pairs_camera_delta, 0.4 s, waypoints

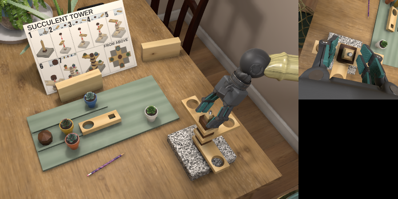R 196 54 1111, -49 69 53, -43 -72 55, 56. Camera 1123, 2 -63 -78

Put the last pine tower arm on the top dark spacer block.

position x=-17 y=-37 z=-38 rotation rx=-0.9 ry=-0.5 rz=+0.4
